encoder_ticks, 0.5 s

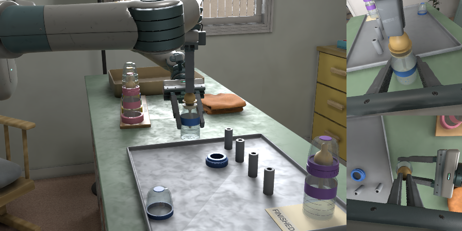R joints 92 34 -82 100 93 -98 -94, 610 -157 156, 0 0 -100, 32 95 0, 10. L joints 79 18 -100 83 138 -33 111, 609 -163 51, -13 -86 -50, -99 15 0, 56. Torso joints 614. Base. Camera 259 -1221 442, 26 91 -31, 96 -28 -2
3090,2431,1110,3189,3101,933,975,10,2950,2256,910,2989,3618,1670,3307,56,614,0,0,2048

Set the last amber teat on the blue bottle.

3080,2432,1107,3190,3093,940,974,30,2950,2256,910,2989,3618,1670,3306,50,614,0,0,2048
